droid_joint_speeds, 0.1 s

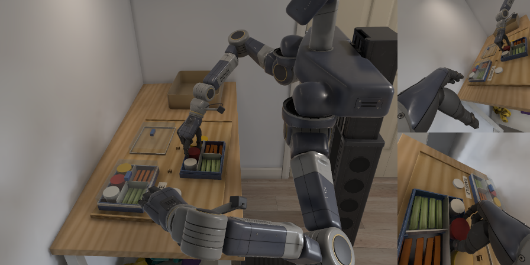R joints 47 94 -113 105 91 -30 -5, 446 -92 65, -1 0 -100, 50 86 0, 37, tips 15 10 124, 15 79 125, 6 45 63, -11 43 55, -22 42 50. L joints -91 -66 132 79 113 -97 -58, 403 438 248, 26 -31 -91, -59 70 -41, 96, tips 15 12 123, 21 -106 124, 4 -106 125, -13 -107 122, -28 -104 102. Torso joints 541. Base. Camera 230 926 788, 15 -84 -52, -99 -14 -6

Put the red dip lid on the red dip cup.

[-0.02, 0.11, 0.16, 0.03, 0.12, -0.13, 0.03, 0.57, 0.002, -0.017, 0.000, 0.008, 0.017, 0.000, 0.000, 0.000, 0.000, 0.000, 0.000, 0.000, 0.000, 0.000, 0.000, 0.00, 0.00, 0.00, 0.00, 0.00, 0.00, 0.00, 0.00, 0.000, 0.000, 0.000, 0.000, 0.000, 0.000, 0.000, 0.000, 0.000, 0.000, 0.000, 0.000, 0.000, 0.000, 0.000, 0.001, 0.000, 0.000, 0.00]
